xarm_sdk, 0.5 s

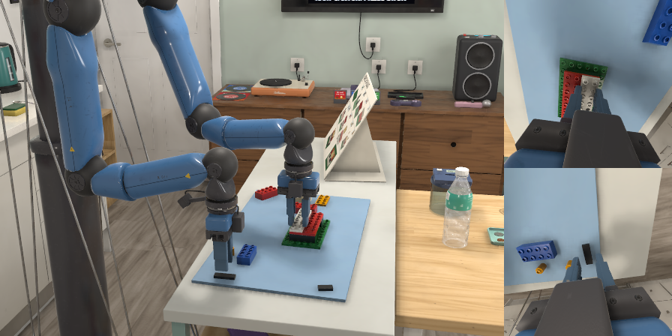R 388 -221 49, 0 0 -100, 6 -100 0, 30. L 508 11 58, 0 0 -100, -100 0 0, 25. Base. Camera 783 -1384 700, -25 91 -33, 96 27 -2
right.set_servo_cartesian([388.5, -220.9, 49.3, 179.9, -0.2, 3.6])
right.set_gripper_position(269)
left.set_servo_cartesian([508.3, 11.0, 58.4, -179.8, -0.1, -90.0])
left.set_gripper_position(224)
base.move(0.0, 0.0, 0.0)

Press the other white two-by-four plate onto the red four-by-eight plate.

right.set_servo_cartesian([389.6, -220.7, 23.8, 179.9, -0.1, 3.6])
right.set_gripper_position(61)
left.set_servo_cartesian([508.3, 11.0, 59.0, -179.8, -0.1, -89.6])
left.set_gripper_position(359)
